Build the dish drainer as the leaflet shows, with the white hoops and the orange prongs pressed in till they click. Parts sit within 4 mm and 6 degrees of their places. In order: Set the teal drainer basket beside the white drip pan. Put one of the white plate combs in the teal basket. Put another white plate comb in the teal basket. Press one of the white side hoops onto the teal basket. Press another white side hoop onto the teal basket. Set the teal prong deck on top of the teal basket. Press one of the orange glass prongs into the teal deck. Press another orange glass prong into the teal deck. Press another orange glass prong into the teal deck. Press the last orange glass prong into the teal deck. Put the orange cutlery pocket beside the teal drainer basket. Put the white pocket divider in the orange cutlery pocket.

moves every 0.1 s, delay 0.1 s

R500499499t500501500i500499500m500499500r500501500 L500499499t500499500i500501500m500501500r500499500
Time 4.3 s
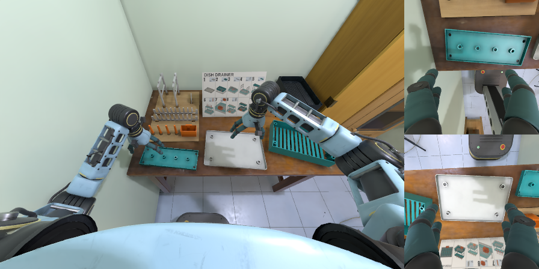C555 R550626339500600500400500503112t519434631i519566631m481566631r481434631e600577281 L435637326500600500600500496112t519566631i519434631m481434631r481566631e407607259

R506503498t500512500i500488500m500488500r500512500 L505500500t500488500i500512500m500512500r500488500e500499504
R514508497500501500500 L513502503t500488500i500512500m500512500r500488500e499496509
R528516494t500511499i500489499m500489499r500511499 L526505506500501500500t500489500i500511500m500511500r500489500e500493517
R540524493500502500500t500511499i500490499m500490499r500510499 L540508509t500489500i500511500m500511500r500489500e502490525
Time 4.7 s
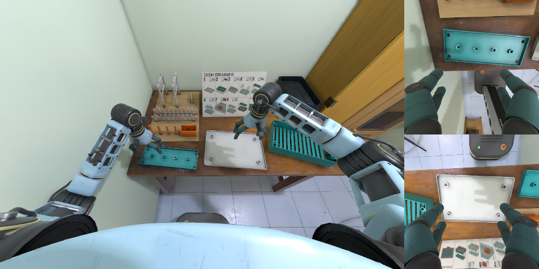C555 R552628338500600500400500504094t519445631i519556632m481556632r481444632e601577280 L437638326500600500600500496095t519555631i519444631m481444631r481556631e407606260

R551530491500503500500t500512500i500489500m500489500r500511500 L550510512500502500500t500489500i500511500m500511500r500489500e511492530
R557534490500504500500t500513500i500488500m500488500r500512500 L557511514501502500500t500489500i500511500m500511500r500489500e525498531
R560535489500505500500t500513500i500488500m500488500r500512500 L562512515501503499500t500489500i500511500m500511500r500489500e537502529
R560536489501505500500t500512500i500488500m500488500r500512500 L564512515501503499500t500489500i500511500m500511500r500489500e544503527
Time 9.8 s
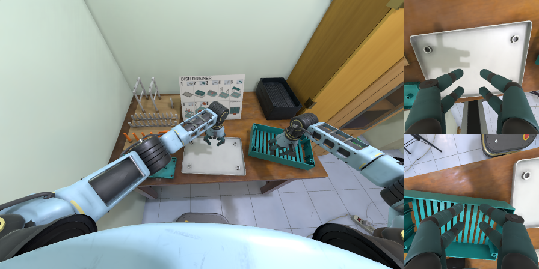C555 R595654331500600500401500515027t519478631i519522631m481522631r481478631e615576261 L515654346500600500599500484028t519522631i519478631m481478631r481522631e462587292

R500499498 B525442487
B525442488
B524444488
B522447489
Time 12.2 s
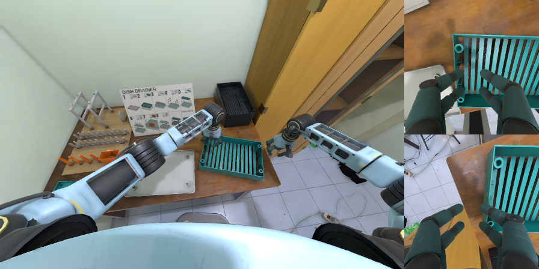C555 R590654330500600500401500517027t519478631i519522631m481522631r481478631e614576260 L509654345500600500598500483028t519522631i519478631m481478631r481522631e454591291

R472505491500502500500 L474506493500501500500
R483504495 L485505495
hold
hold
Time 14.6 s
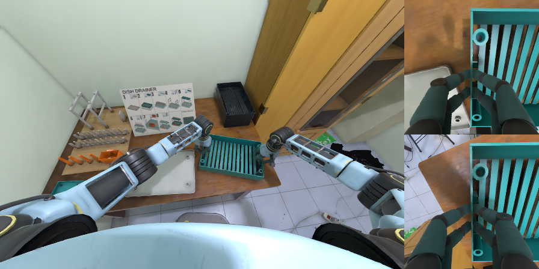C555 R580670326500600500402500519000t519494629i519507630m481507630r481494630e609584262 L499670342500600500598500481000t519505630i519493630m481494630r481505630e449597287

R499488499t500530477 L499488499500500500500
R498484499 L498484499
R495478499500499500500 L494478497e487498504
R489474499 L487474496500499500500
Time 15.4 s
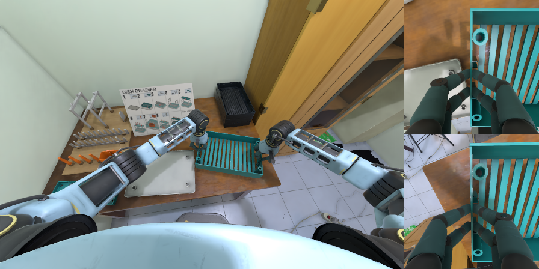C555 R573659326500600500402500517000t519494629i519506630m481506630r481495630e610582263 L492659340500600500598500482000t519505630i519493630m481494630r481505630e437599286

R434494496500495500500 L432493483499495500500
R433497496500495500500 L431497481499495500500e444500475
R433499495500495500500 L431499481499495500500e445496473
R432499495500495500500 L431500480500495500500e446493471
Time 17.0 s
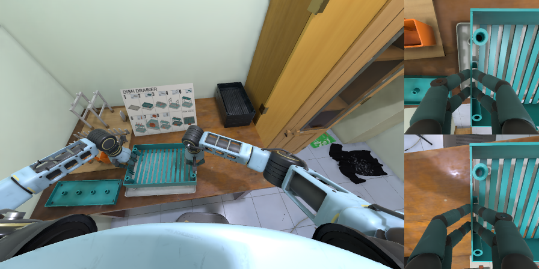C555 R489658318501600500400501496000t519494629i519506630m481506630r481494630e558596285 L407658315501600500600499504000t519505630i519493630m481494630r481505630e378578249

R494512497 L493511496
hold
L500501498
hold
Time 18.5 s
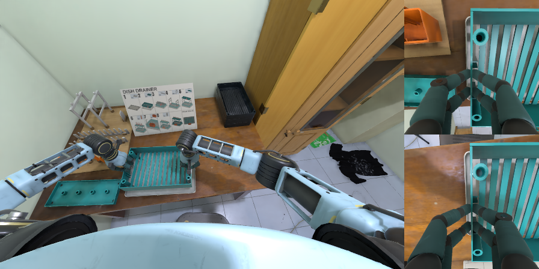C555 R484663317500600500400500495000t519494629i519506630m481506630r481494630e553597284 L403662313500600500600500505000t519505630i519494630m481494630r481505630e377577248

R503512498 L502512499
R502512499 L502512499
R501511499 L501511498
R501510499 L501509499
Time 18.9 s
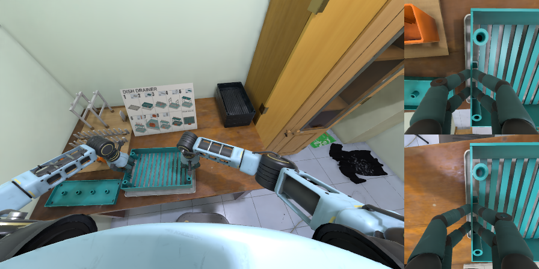C555 R485666317500600500400500495000t519494629i519506630m481506630r481494630e552598283 L403666313500600500600500505000t519505630i519494630m481494630r481505630e379580248

hold
L501502499
hold
hold
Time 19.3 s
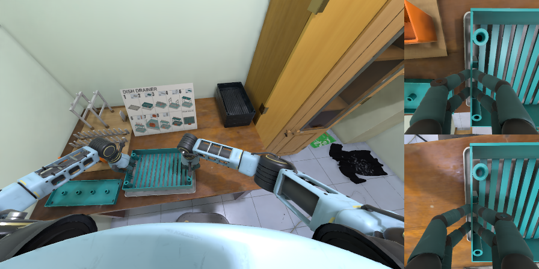C555 R485669317500600500400500495000t519494629i519506630m481506630r481494630e552598283 L403669314500600500600500505000t519505630i519494630m481494630r481505630e380581248

Rt500516491i500472481m500472482r500528482 Lt500482490i500528481m500528481r500473482
Rt500501500i500501500m500499500r500499500 L500499499t500501500i500501500m500499500r500499500
R501499499t500498500i500502500m500502500r500498500 Lt500502500i500498500m500498500r500502500
Rt500496500i500504500m500504500r500496500 Lt500504500i500496500m500496500r500504500
Rt500490500i500510500m500510500r500489500 Lt500510500i500490500m500490500r500510500
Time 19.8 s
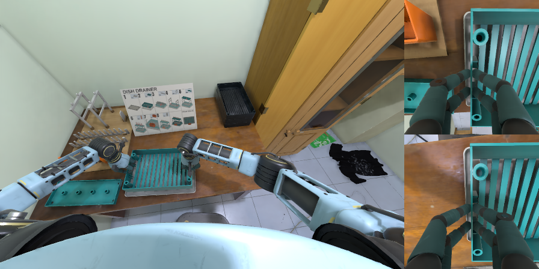C555 R485669317500600500400500495000t519493630i519509631m481508631r481492631e551598283 L403669314500600500600500505000t519508630i519491631m481491631r481508631e379581248

R501500499501500500500t500488501i500511500m500511500r500488500 L501499499t500512500i500489500m500489500r500512500
Rt500493501i500508500m500508500r500492500 Lt500508500i500492500m500493500r500509500
Rt500497501i500503500 Li500497500r500504500
Rm500501500
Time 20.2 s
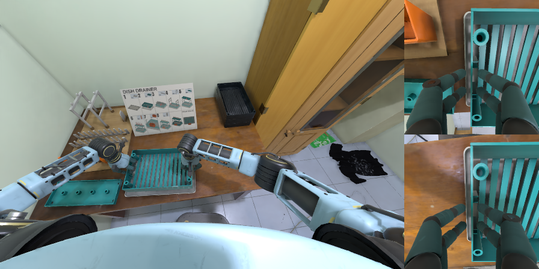C555 R485669317500600501400500495021t519482630i519518631m481518631r481482631e552598283 L403669313500600500600500505021t519519630i519482631m481482631r481518631e379581248

R501494499 L501494499t500503500i500496500m500496500r500504500
R501485499 L501485499
R501473499 L500471499500501500500t500503501i500497500r500503500
R501463499 L500457500500503500500
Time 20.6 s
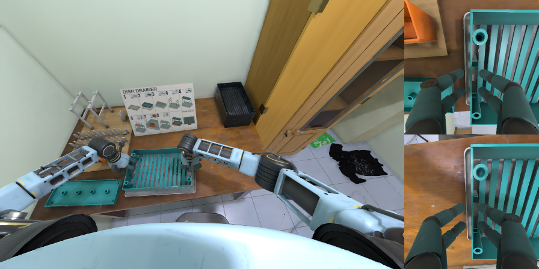C555 R485667317500600501400501495022t519481631i519519631m481519631r481481631e552598283 L403667313500600500600500505026t519521630i519479631m481479631r481521631e379580248

R505460498 L498449500500509500500
R513464497 L495448501500515500500
R525472495 L490454502500521500500
R539480493 L484462504500524500500
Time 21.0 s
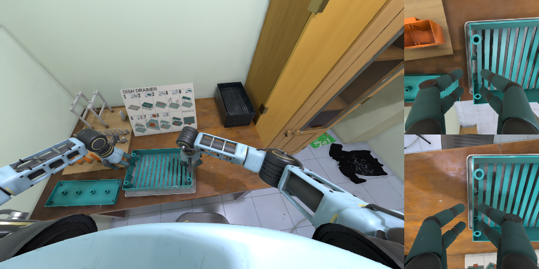C555 R486655317500600501400500495022t519481631i519519631m481519631r481481631e556596285 L402652314500600500600500497029t519523631i519478631m481478631r481522631e375569248

R551487490499500500500 L478471506500525500500
R560494488 L473481507500525500500
R564500487 L470489508500525500500
R566503487e559492480 L469496508500525500500
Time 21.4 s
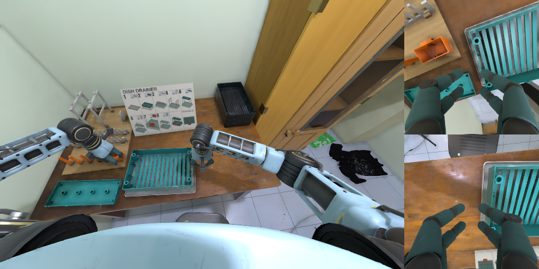C555 R501650314500600501400500495022t519481631i519519631m481519631r481481631e572596283 L395642316500600501595500469029t519523631i519478631m481478631r481522631e372559248

R566505487e558489477 L469502508500524500500
R567505487e556486474 L469506508500525500500
R567506486e554484470 L470509508500525500500
R567505487e551480468 L471510508500525501500
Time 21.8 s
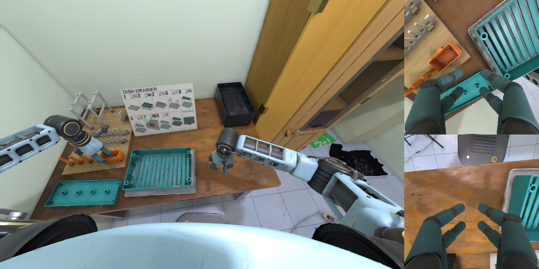C555 R522651310500600501400500495022t519481631i519519631m481519631r481481631e591593276 L385642319501600500582500443029t519523631i519478631m481478631r481522631e372559248

R566505486e547476467 L472512508500525501500
R566505487 L472514508500525501500
R566505487 L472515508500524501500
R566505487 L473515507501523501500
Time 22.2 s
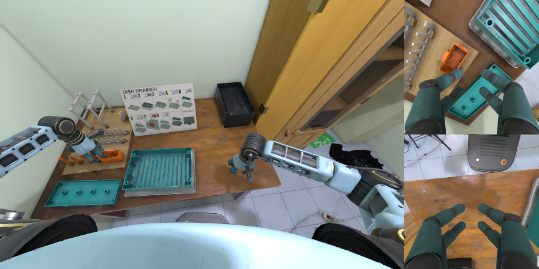C555 R544653306500600501400500495022t519481631i519519631m481519631r481481631e608586265 L375646322501600500563499422029t519523631i519478631m481478631r481522631e374566250

R563505487 L476514506501521501500
R558504488 L480512505501517501500
R549503491 L486508504500512501500
R538502492 L493505502
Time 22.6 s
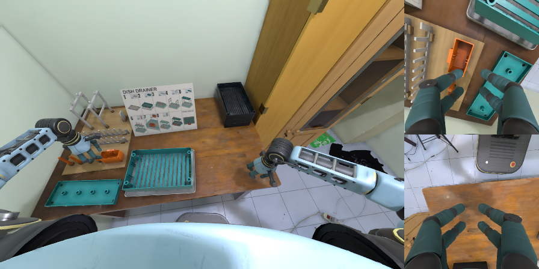C555 R565655302500600500400500495022t519481631i519519631m481519631r481481631e619575253 L366651325501600500542500409029t519523631i519478631m481478631r481522631e376572253

R526501495
R514501496
L500499499
R502500499
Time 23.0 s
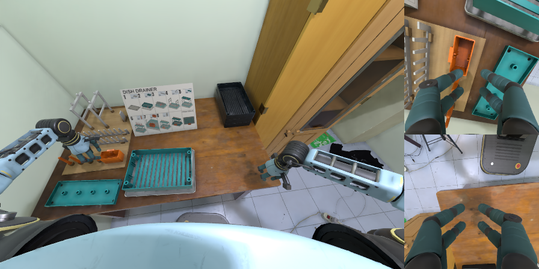C555 R575655300500600500400500495022t519481631i519519631m481519631r481481631e622569248 L364652326500600500537499407029t519523631i519478631m481478631r481522631e377574254

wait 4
R500500499
hold
hold
R500500499 B502503499
B509512498
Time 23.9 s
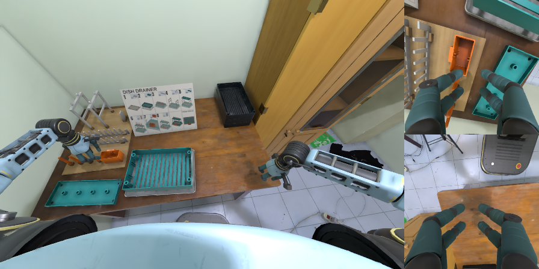C555 R575656300500600500400500495022t519481631i519519631m481519631r481481631e622569248 L364652326500600500537500407029t519523631i519478631m481478631r481522631e377574254

B518524496
B526535495
B531542494
B533545493
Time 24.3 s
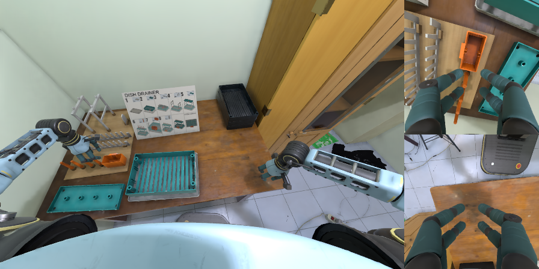C555 R574656301500600501400500495022t519481631i519519631m481519631r481481631e620569250 L363651326500600500537500407029t519523631i519478631m481478631r481522631e375574255

B533544493
B529539494
B523531495
R503500497 B514519497
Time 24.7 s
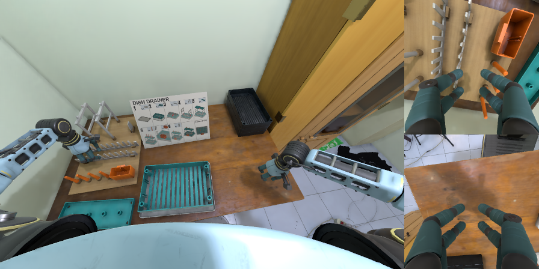C555 R576655300500600500400500495022t519481631i519519631m481519631r481481631e623569247 L365653325500600499537499407029t519523631i519478631m481478631r481522631e378574253

hold
hold
hold
hold
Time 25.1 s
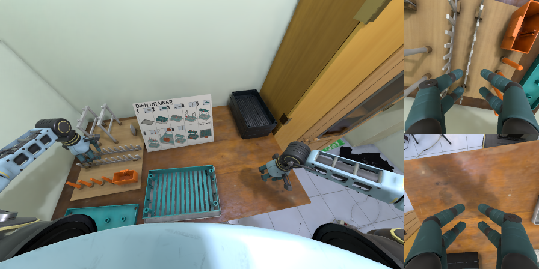C555 R576655299500600500400500495022t519481631i519519631m481519631r481481631e623569247 L365652325500600500537500407029t519523631i519478631m481478631r481522631e377573253

hold
hold
hold
hold
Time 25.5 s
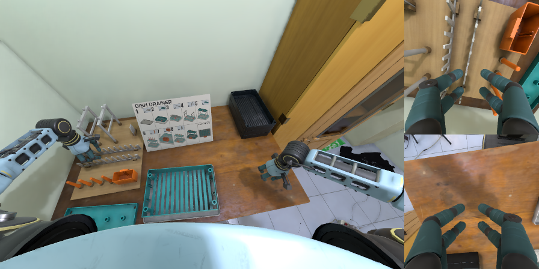C555 R575656300500600500400500495022t519481631i519519631m481519631r481481631e622569248 L364652326500600500537499407029t519523631i519478631m481478631r481522631e377574254

hold
hold
hold
L501501500500501500500
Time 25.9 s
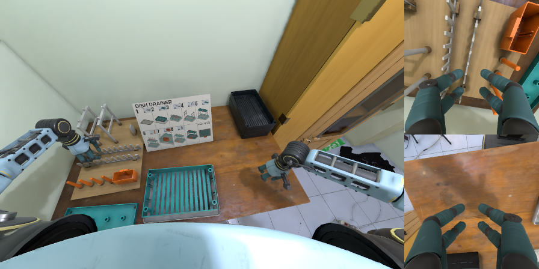C555 R575656300500600500400500495022t519481631i519519631m481519631r481481631e622569248 L364652326500600500537500407029t519523631i519478631m481478631r481522631e377574254

L504504504500504500500
L507510508500508500500
L508519509500513500500
L508527509500515500500
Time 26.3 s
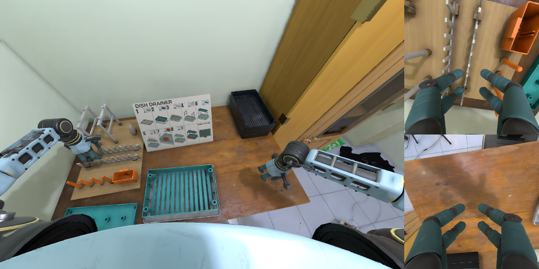C555 R575656300500600500400500495022t519481631i519519631m481519631r481481631e622569248 L365653327500600500533500406029t519523631i519478631m481478631r481522631e378575255

L506528505500513500500
L504525502501510500500
L502516500
L501508499
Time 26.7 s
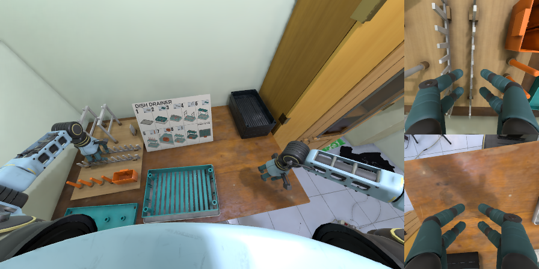C555 R575656300500600500400500495022t519481631i519519631m481519631r481481631e622569248 L367662329501600499519499402029t519523631i519478631m481478631r481522631e382581259

hold
hold
hold
L500508499500500501500t500494500i500505500m500504500r500495500
L500517499
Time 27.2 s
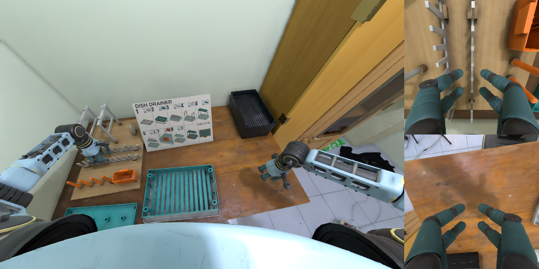C555 R575656300500600500400500495022t519481631i519519631m481519631r481481631e622569248 L367665329500600500517500401029t519523631i519478631m481478631r481522631e382582259

L500527499t500494500i500505500m500504500
L500532499t500494500i500505500m500504500r500495500
L501533498t500494500i500505500m500504500r500495500
L501530499t500494500i500505500m500504500
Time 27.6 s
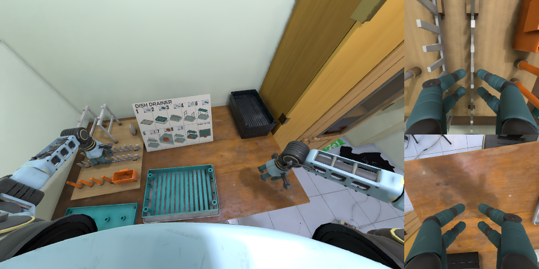C555 R575656300500600500400500495022t519481631i519519631m481519631r481481631e622569248 L367672329500600500517500401016t519515631i519483631m481482631r481517631e386586262

L501524498t500494499i500505500m500504500r500495500
L500516499500500501500t500494499i500505500m500504500r500495500
L500509499t500495500i500505500m500504500r500495500
Lt500501500i500505500m500504500r500495500
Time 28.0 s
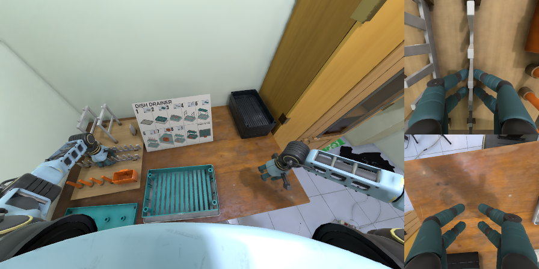C555 R575656300500600500400500495022t519481631i519519631m481519631r481481631e622569248 L367681329500600500517500401003t519508631i519489631m481487631r481512631e391590266

Li500499500m500504500r500495500
Lm500504500r500500501
Lt500499499i500502499m500499500r500499499
Lt500485493i500523489m500519490r500478488
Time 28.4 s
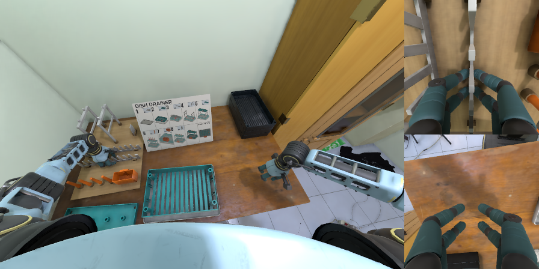C555 R575656300500600500400500495022t519481631i519519631m481519631r481481631e622569248 L367682329499600500517500401004t519510631i519489631m481490631r481509632e391591267

Lt500473483i500540471m500537473r500461470
Lt500467475i500546455m500545457r500454454
L501498499
L500495499
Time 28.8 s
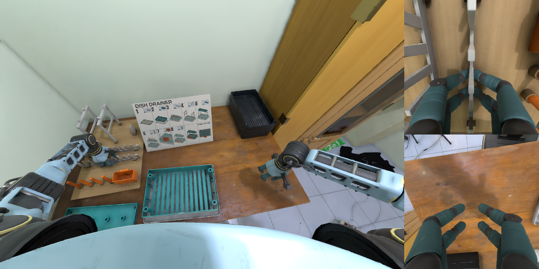C555 R575656300500600500400500495022t519481631i519519631m481519631r481481631e622569248 L367682329499600500517500401000t519506629i519493630m481492630r481506630e391591266

L500491499
L500487500
L500482499
L501476499
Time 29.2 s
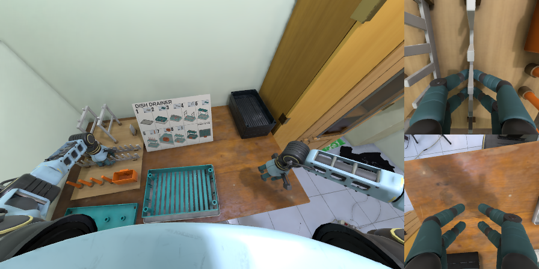C555 R575656300500600500400500495022t519481631i519519631m481519631r481481631e622569248 L367680329499600500517500401000t519506629i519493630m481492630r481506630e390590265

L502469499
L505463498
L514460497
L527462495
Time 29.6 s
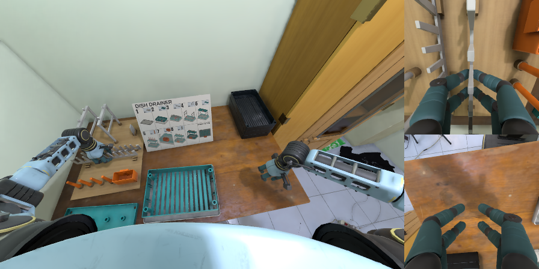C555 R575656300500600500400500495022t519481631i519519631m481519631r481481631e622569248 L368669329499600500517500401000t519506629i519493630m481492630r481506630e385586261

L542468493500501499500
L554476490
L562483489500502499500e493491492
L567488488
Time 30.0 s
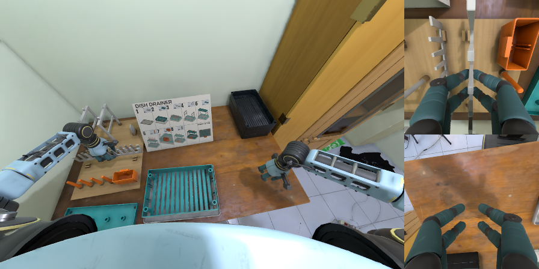C555 R575656300500600500400500495022t519481631i519519631m481519631r481481631e622569248 L381659327499600500516501401000t519506629i519493630m481492630r481506630e380580255

L569492487
L569493486499501499500t500469477i500545455
L568494484499502499500
L568494483
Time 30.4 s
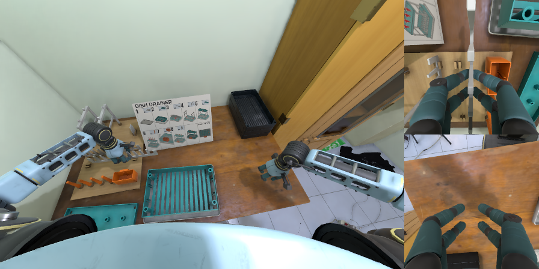C555 R575656300500600500400500495022t519481631i519519631m481519631r481481631e622569248 L404656323499600500514500401000t519506629i519493630m481492630r481506630e379580254

L567493482500502499500
L566492480
L565491478500502499500
L565490477
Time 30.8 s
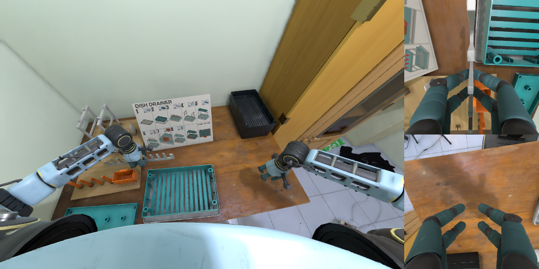C555 R575656300500600500400500495022t519481631i519519631m481519631r481481631e622569248 L426654317499600500512500401000t519506629i519493630m481492630r481506630e383585255

L564490475
L563490474500501500500
L563490472500502500500
L562491472
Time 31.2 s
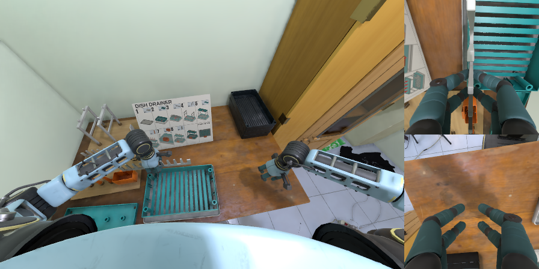C555 R575656300500600500400500495022t519481631i519519631m481519631r481481631e622569248 L447651309499600500511500401000t519506629i519493630m481492630r481506630e389593257

L558495473
L552501475500501499500
L541510480
L528520486
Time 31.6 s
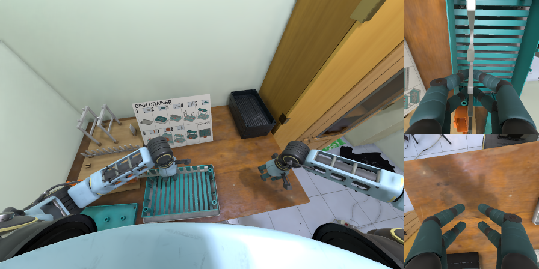C555 R575656300500600500400500495022t519481631i519519631m481519631r481481631e621569248 L466650300499600500509500400000t519506629i519493630m481492630r481506630e400602261

L515526491
L506527495
L501521498t500470478i500545454m500544456
L500513499
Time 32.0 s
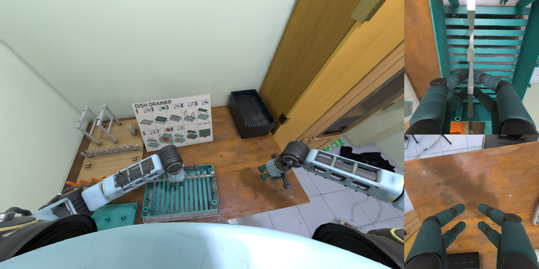C555 R575656300500600500400500495022t519481631i519519631m481519631r481481631e621569248 L472659297499600500509500400000t519506629i519493630m481492630r481506630e406606260

hold
hold
hold
L499499499
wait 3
